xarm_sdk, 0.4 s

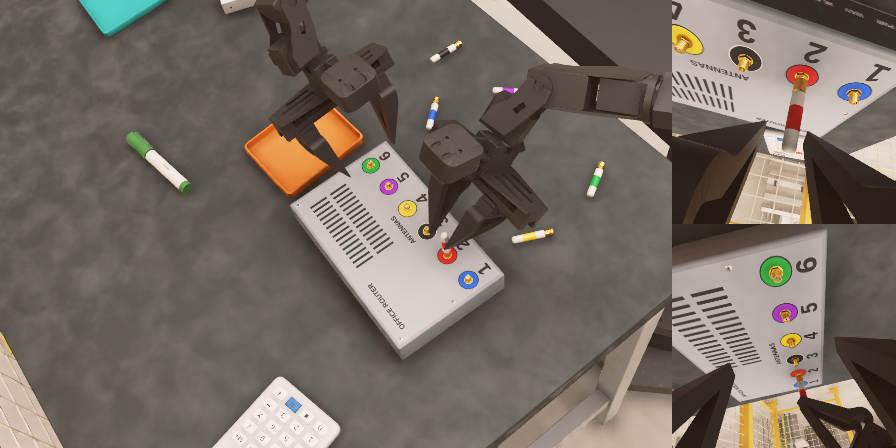R 520 -143 110, -5 52 -85, -100 -7 1, 66. L 510 -8 97, 70 3 -71, -5 100 -1, 25. Camera 708 358 916, -11 -48 -87, -83 53 -18
right.set_servo_cartesian([519.8, -143.3, 110.2, 179.0, 31.7, -86.7])
right.set_gripper_position(844)
left.set_servo_cartesian([510.0, -8.1, 96.8, -179.2, 44.6, -176.7])
left.set_gripper_position(327)

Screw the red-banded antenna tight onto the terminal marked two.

right.set_servo_cartesian([519.8, -143.4, 110.3, 179.0, 31.7, -86.7])
right.set_gripper_position(843)
left.set_servo_cartesian([509.7, -5.3, 97.7, -179.9, 44.8, -168.5])
left.set_gripper_position(320)
